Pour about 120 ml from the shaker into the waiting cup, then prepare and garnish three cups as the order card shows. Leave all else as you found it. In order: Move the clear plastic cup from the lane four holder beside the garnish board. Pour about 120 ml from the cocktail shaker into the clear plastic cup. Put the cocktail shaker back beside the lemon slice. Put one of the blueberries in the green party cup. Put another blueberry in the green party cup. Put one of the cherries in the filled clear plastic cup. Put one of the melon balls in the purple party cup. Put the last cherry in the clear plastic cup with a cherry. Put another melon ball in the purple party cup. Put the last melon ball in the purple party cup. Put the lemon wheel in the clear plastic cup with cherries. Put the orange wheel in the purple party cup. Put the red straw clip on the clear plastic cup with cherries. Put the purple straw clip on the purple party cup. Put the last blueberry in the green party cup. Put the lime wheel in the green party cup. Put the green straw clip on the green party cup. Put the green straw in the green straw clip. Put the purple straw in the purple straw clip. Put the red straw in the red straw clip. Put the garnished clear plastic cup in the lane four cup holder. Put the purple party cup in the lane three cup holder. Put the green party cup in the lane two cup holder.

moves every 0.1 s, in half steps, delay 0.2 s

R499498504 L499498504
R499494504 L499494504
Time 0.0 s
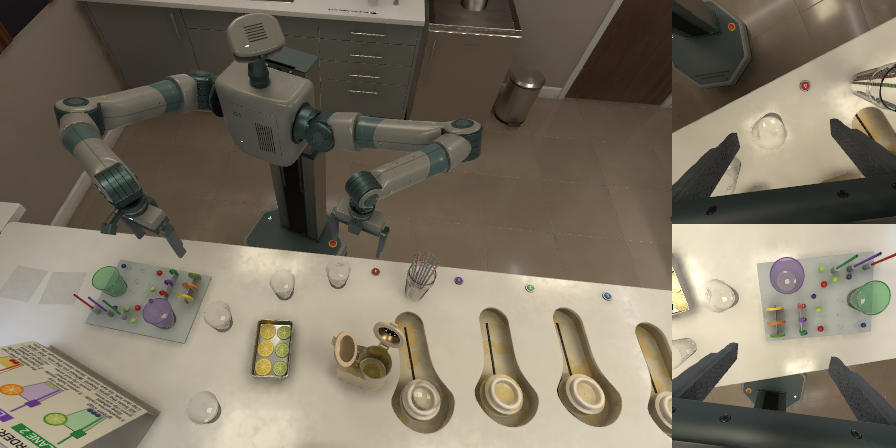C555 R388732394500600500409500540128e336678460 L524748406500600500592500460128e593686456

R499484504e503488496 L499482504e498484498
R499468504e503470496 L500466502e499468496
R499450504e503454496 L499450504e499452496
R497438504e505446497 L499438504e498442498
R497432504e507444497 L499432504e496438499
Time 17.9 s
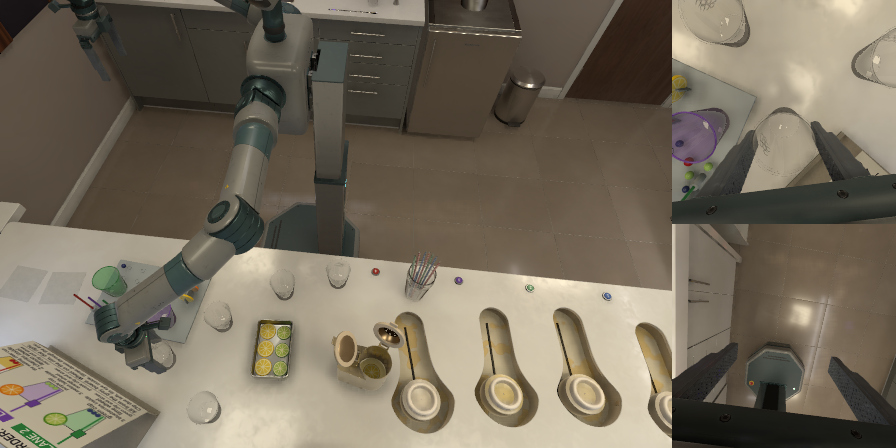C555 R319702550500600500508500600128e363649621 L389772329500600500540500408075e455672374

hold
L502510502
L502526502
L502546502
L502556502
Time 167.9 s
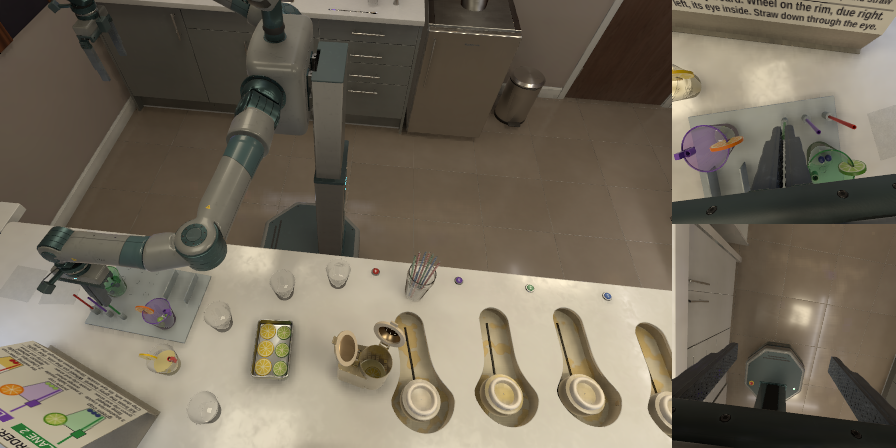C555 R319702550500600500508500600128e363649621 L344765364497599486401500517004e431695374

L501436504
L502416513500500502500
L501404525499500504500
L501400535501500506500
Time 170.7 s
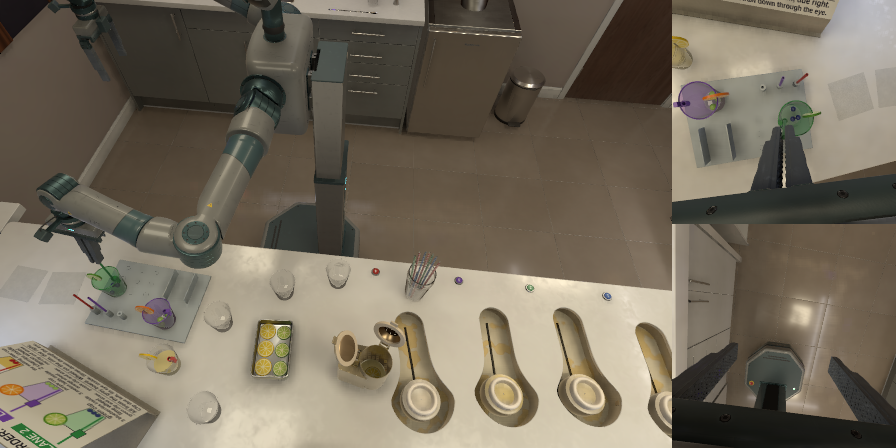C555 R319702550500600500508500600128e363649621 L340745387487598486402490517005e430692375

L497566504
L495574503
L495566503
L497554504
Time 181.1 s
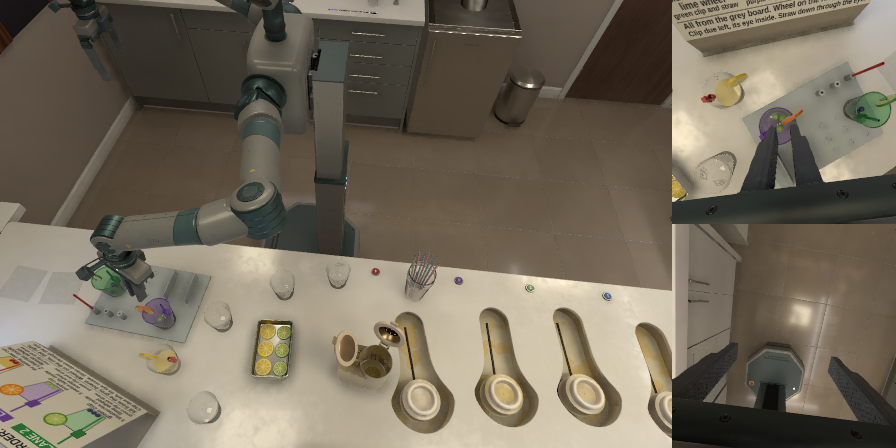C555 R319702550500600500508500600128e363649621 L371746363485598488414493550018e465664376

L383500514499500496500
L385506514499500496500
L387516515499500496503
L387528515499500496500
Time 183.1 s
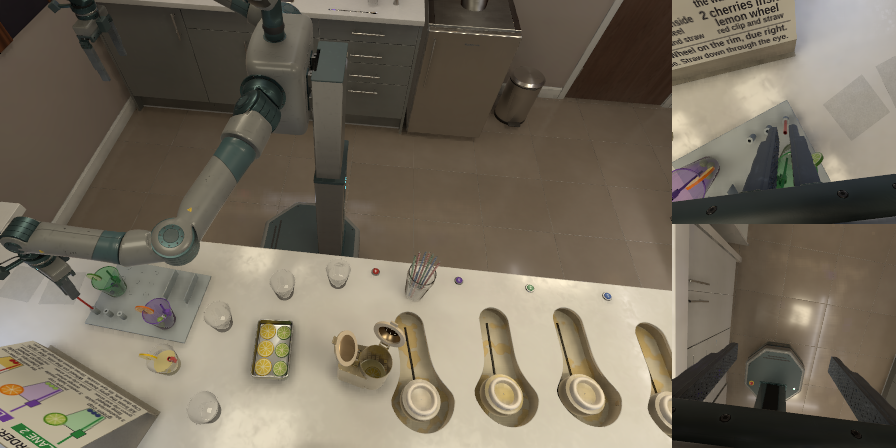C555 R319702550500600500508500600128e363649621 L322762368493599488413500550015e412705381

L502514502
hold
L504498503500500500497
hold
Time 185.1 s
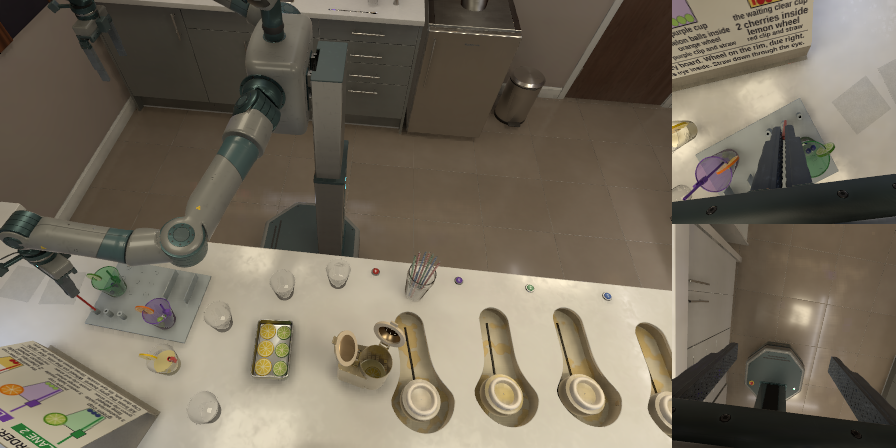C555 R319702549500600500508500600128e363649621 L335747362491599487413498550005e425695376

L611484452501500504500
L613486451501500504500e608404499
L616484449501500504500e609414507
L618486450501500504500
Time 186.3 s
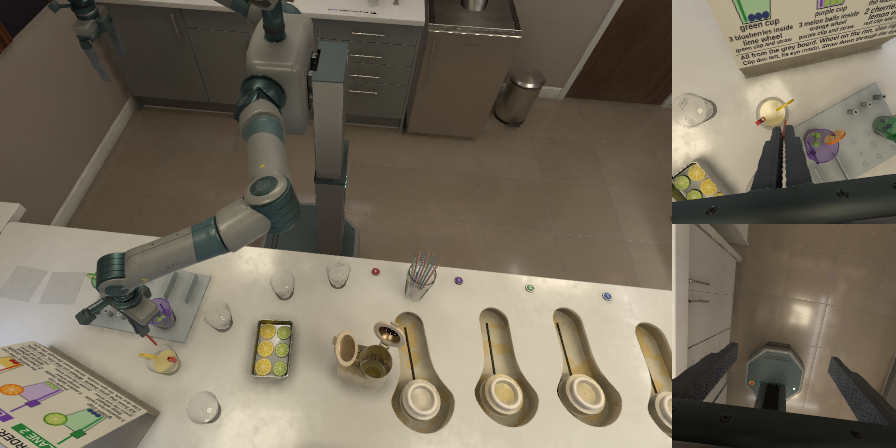C555 R319702550500600500508500600128e363649621 L393741334482598489414490550005e480659380

L529498489
hold
hold
hold
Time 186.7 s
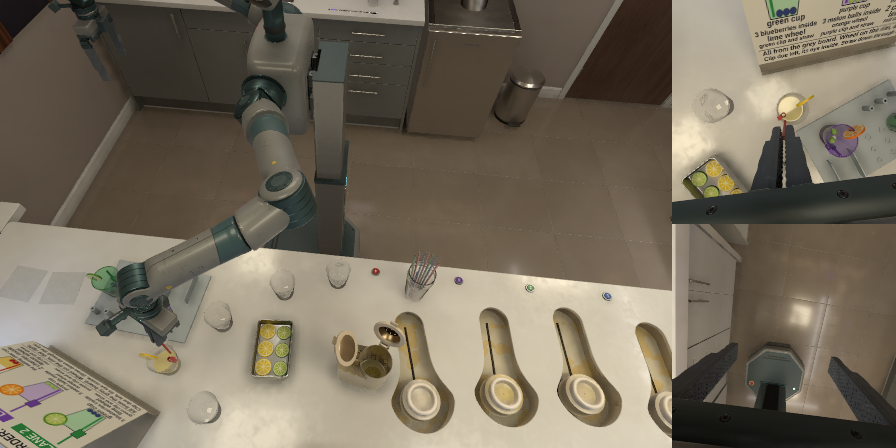C555 R319702550500600500508500600128e363649621 L400741331482598489414490550005e484658382

L504496503
hold
hold
L497496504499500496500
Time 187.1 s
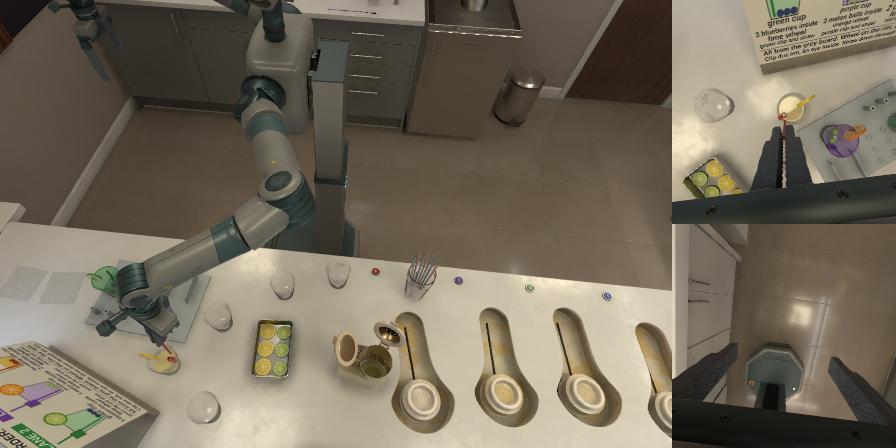C555 R319702550500600500508500600128e363649621 L400740331482598489414490550005e484658382

L491496502497500493500
L488496498497500493500
L489498492497500495500
L492500488
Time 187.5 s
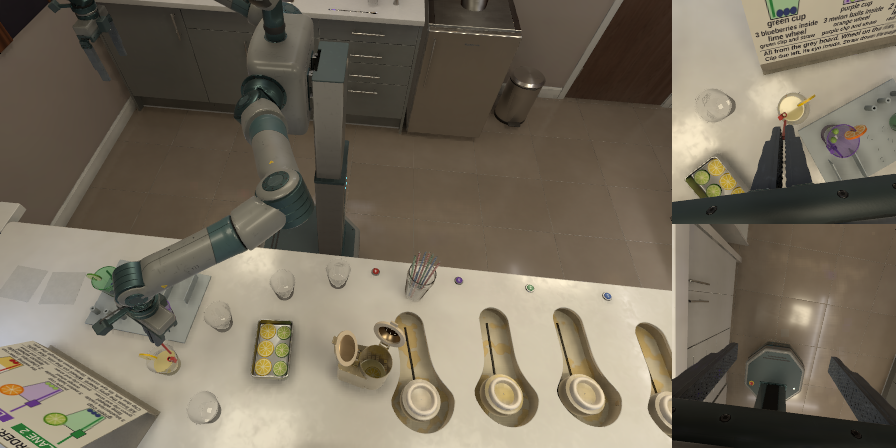C555 R319702550500600500508500600128e363649621 L399740330485598488414493550005e482658381

L496506489
L499510494
L500518500
L500522502
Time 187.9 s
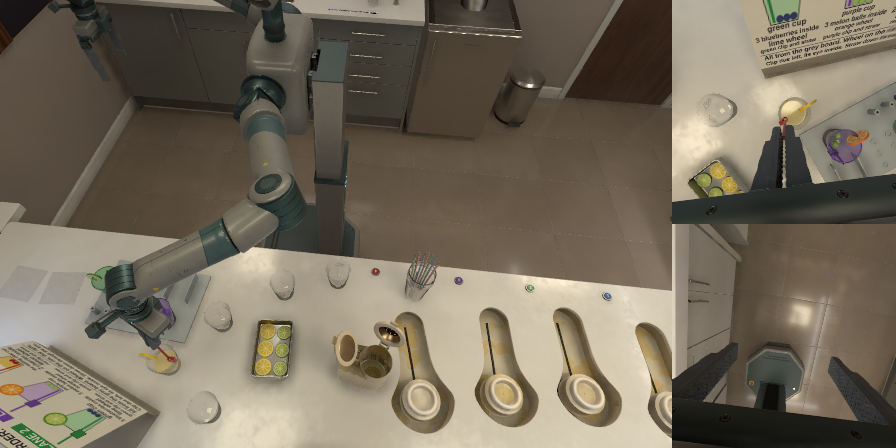C555 R319702549500600500508500600128e363649621 L397741328486598487414495550005e479659380

L500524502
L500526502
L502530502
L499544504
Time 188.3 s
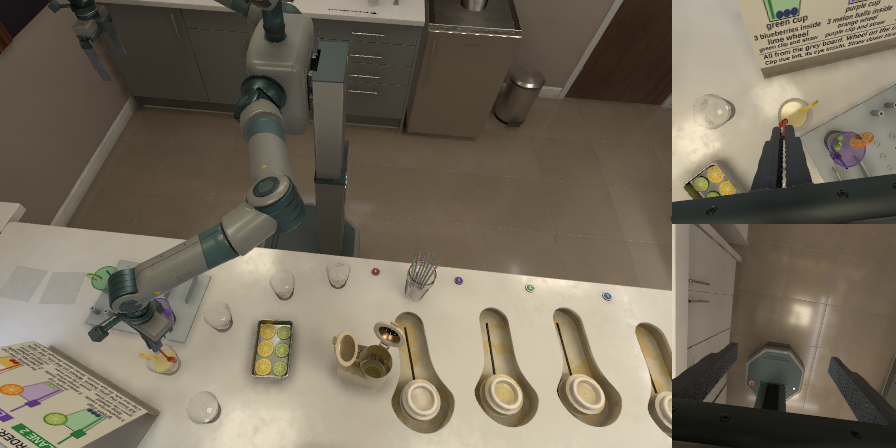C555 R319702550500600500508500600128e363649621 L397746328486598487414495550005e478660380

L499560504
L497570504
L498572502
L500560502
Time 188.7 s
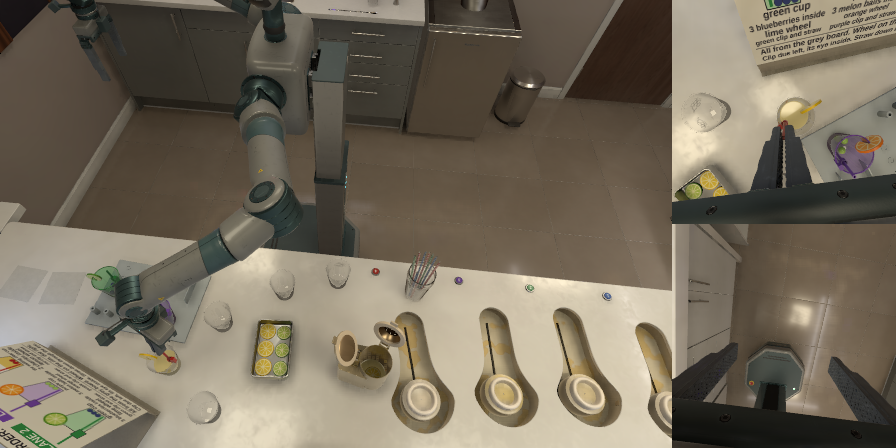C555 R319702550500600500508500600128e363649621 L396756328486598487414494550005e476663378

L502546502
L502524502
L502508502
hold
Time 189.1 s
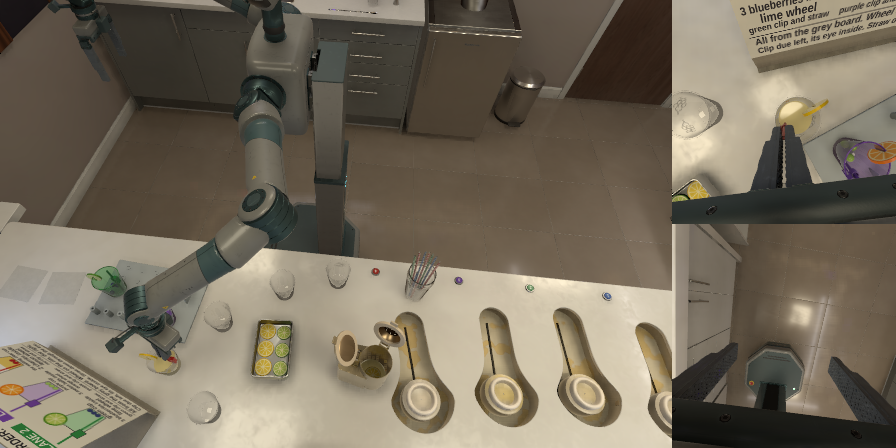C555 R319702549500600500508500600128e363649621 L396766328486598487414494550005e473666377

hold
L504498503500500500513
hold
hold
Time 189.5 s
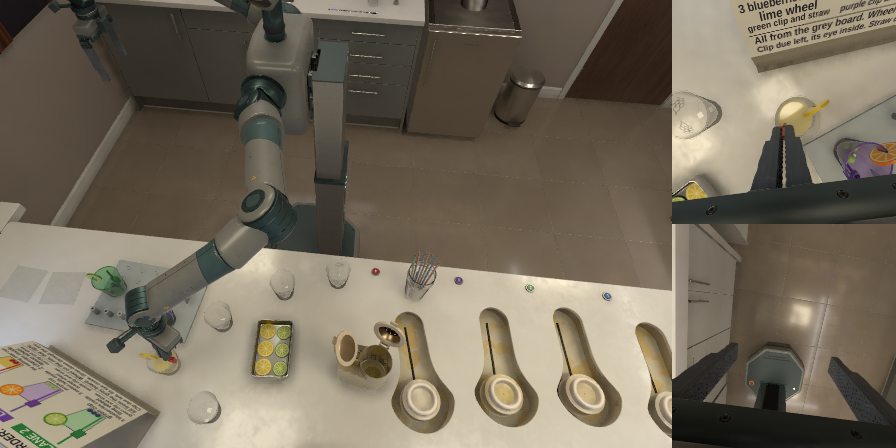C555 R319702550500600500508500600128e363649621 L396766328486598487414495550007e473666377

L502496502
L502488502
L504476503
L504466503502494500500
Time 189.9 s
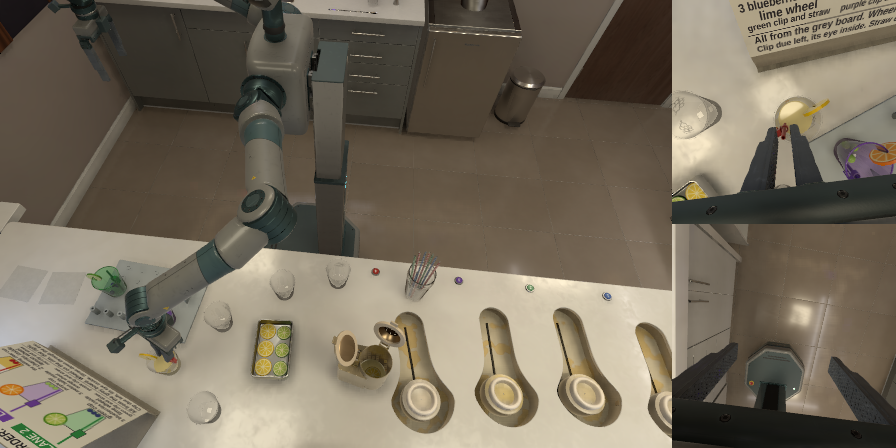C555 R319702549500600500508500600128e363649621 L396766328486598487414495550018e473666377

L500460502504486501500
L494466501506472501507
L487480502508456500500
L485492503510450500511
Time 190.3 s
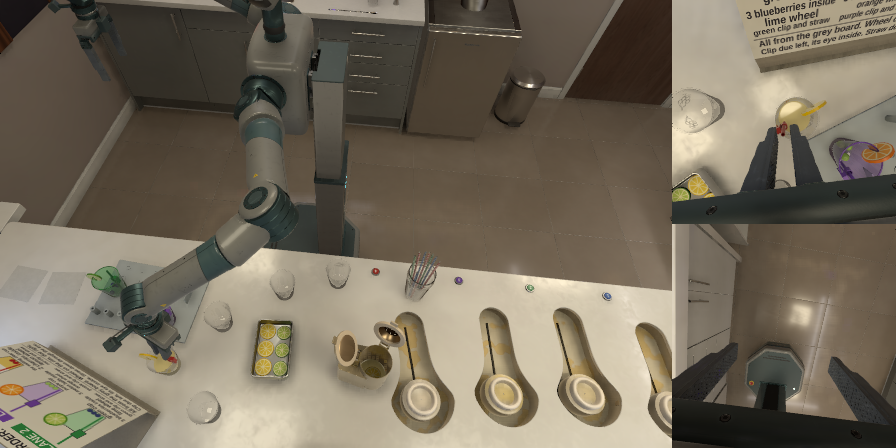C555 R319702550500600500508500600128e363649621 L396760328487598488410493543025e474664377

L485496503508454500500
L491498502506460499512
L493496503506462499500
L495496503506460499511
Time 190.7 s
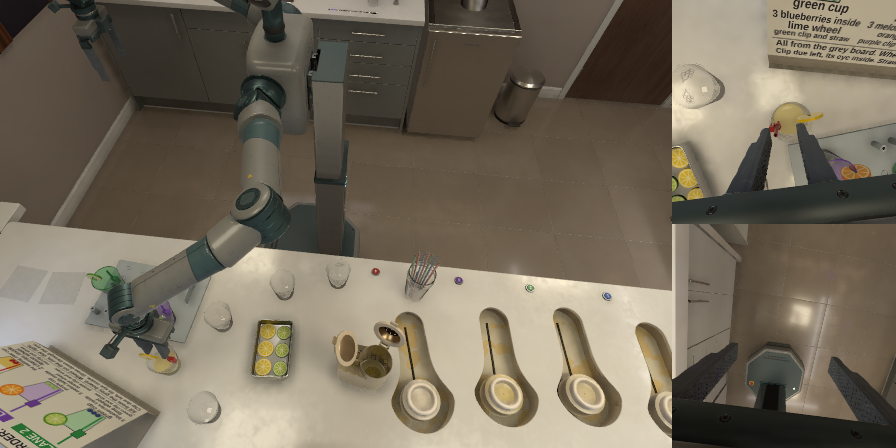C555 R318702549500600500508500600128e363649621 L393759328491599490401492515048e469665376

L493496503506458499500
L493500503506458499512
L493502503506458499500
L493504503506458499511
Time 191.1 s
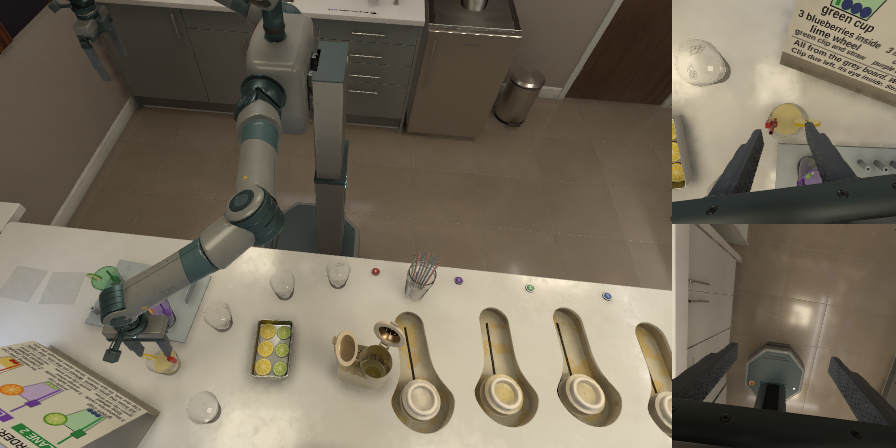C555 R319702550500600500508500600128e363649621 L391759329494599492401493489071e466666376

L495506503506458499500
L495512505507456497509
L497516504507452497500
L497522504507450497503
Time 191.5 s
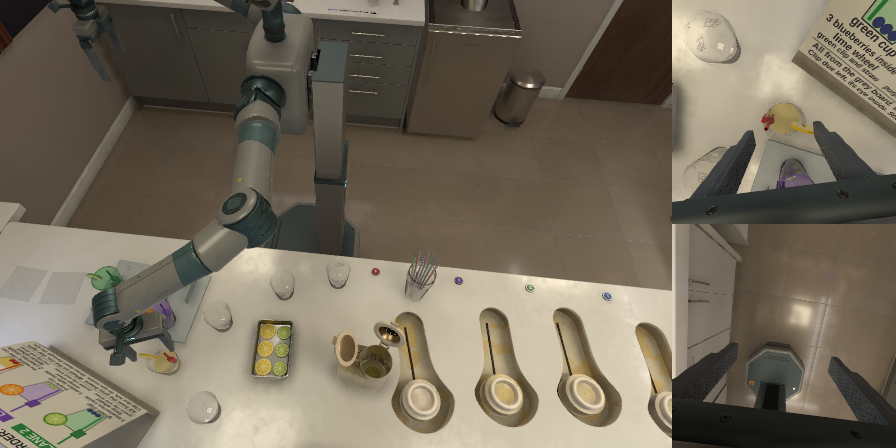C555 R319702549500600500508500600128e363649621 L390761329496600495407495462091e462668375

L497528504507452497500
L499528504505458497504
L502522502503468496500
L502514502502480498500
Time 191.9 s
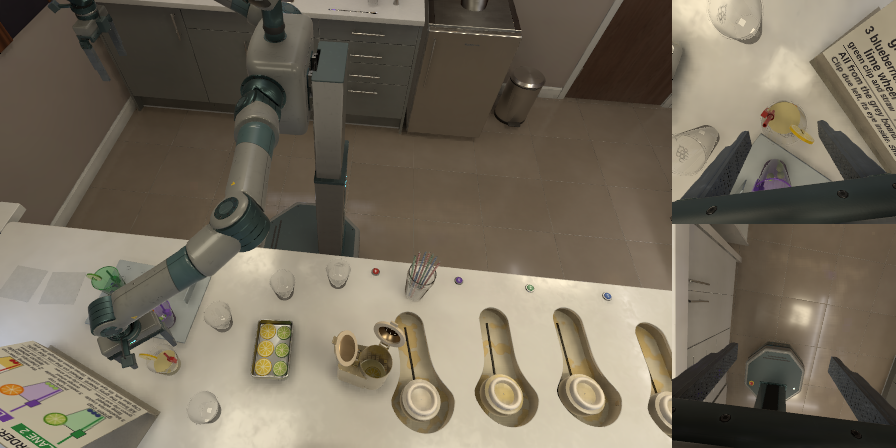C555 R319702550500600500508500600128e363649621 L389766329499600499423499437098e458671374

L502504502500490500500
hold
hold
L504496503500500500500
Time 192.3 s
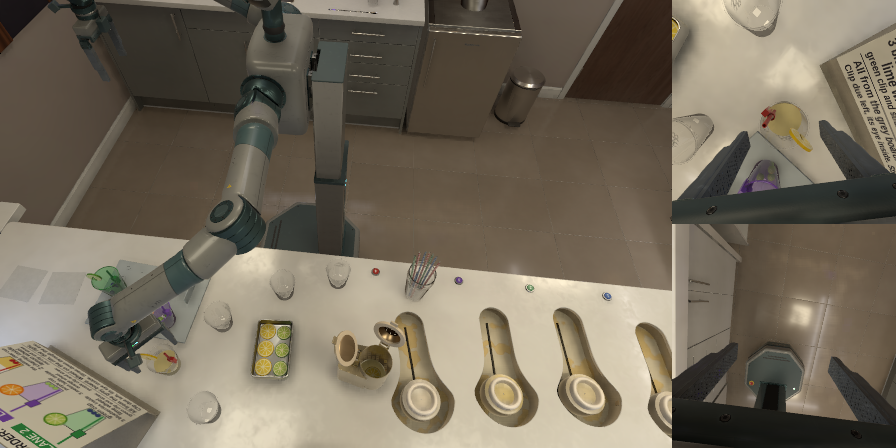C555 R319702550500600500508500600128e363649621 L389768329500600499429500430098e456672374

hold
L502504502
L502512502
L502528502500500500497
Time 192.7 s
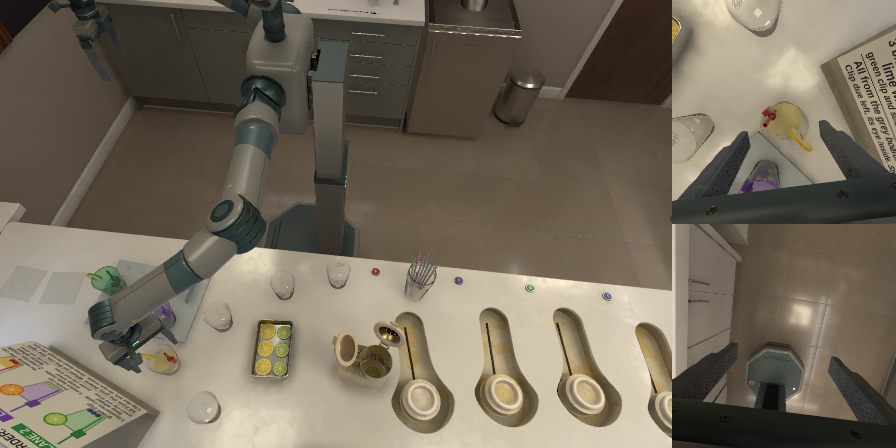C555 R319702550500600500508500600128e363649621 L389768329500600500429500430098e456672374

L504542501
L504554503500500500497
L502558502
L502554502500500500497
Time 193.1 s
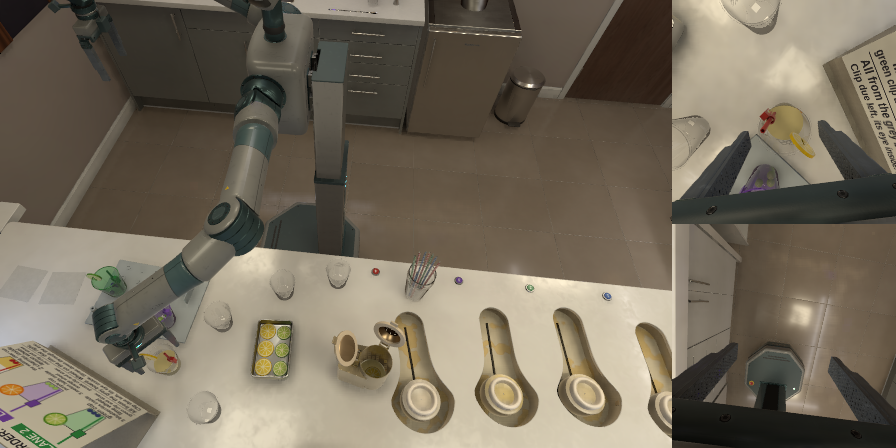C555 R319702550500600500508500600128e363649621 L389775329500600500429500430092e454674373

L502542500
L502526502
L504512503
L504502503
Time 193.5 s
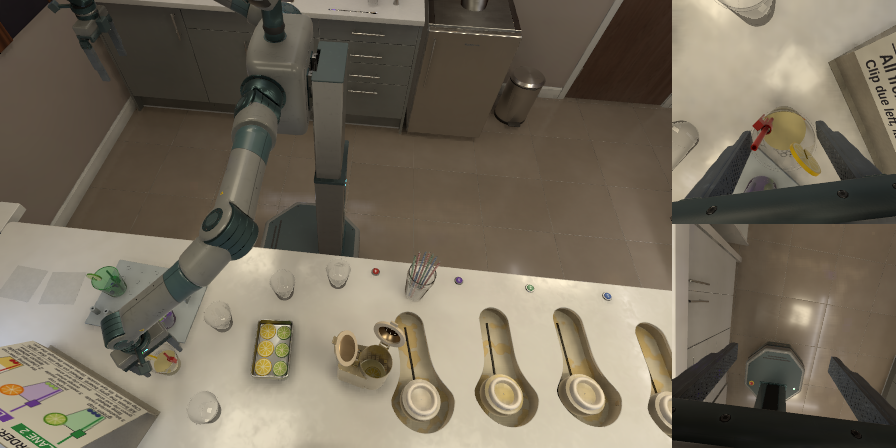C555 R319702549500600500508500600128e363649621 L389784329501600500429501430089e451678373

hold
L502496502500500502497
hold
L502496502500500500497
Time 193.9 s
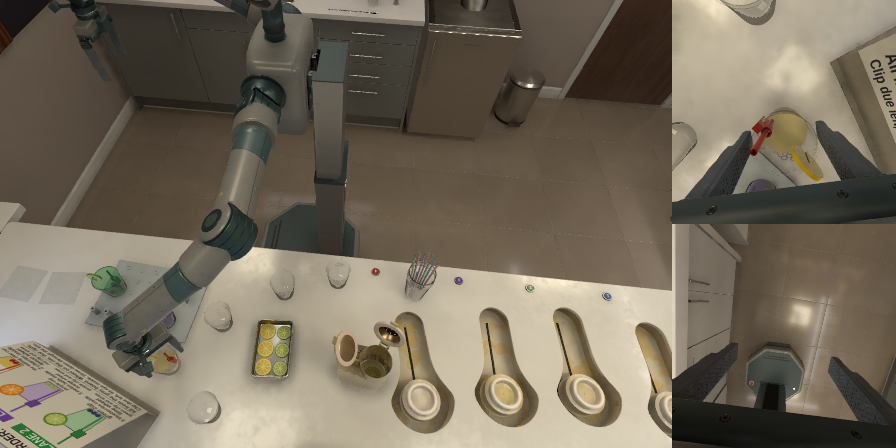C555 R319702550500600500508500600128e363649621 L389785329500600500429500430086e451678373

hold
L504498503500500500497
hold
L504498503500500500497
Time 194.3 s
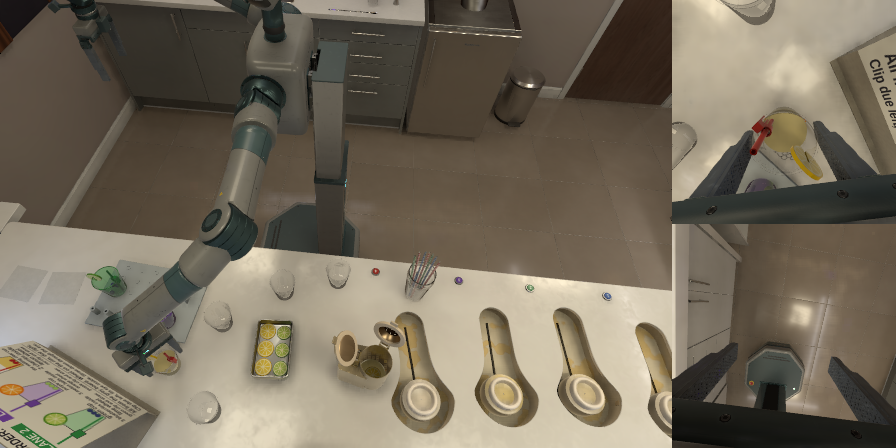C555 R319702550500600500508500600128e363649621 L389785329500600500429500430080e451678373

L502496502
L502496502500500500497
hold
L502490502
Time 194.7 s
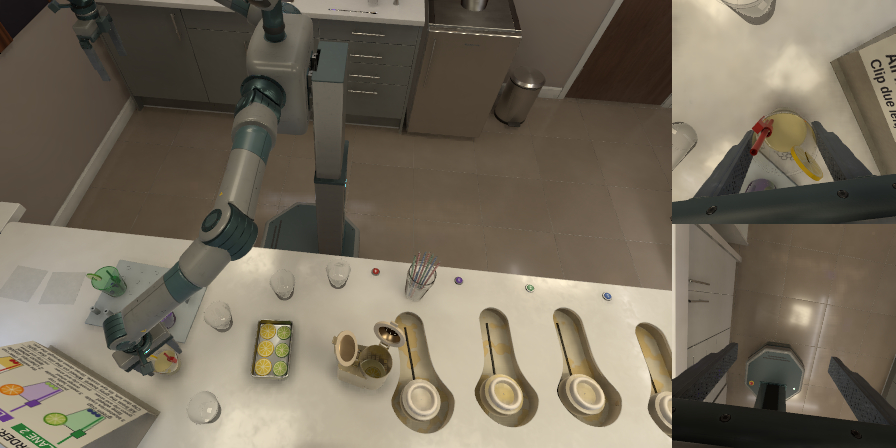C555 R319702550500600500508500600128e363649621 L389785329500600500429500430076e451678373

L502478502
L504456503500502500500
L507434503500506500497
L513412507500516500500
